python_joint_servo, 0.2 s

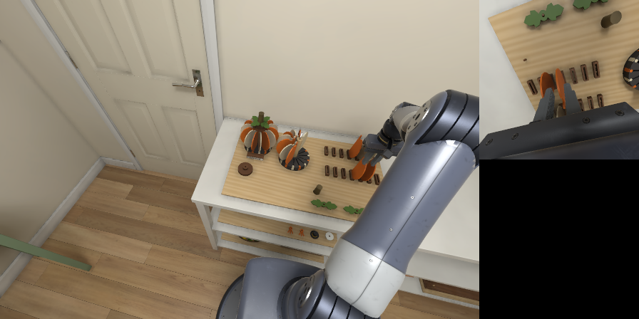R joints 22 52 64 0 63 -22, 581 -207 973, 1 0 -100, 0 100 0, 20. Torso joints 570. Base. Camera 15 169 1589, 60 14 -79, 22 -97 0
arm.servo_j([0.380, 0.909, 1.119, 0.001, 1.100, -0.381])
arm.gripper.move(0.020)
torso.move(0.570)
base.move(0.000, 0.000, 0.000)

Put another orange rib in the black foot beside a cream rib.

arm.servo_j([0.380, 0.919, 1.122, 0.001, 1.086, -0.381])
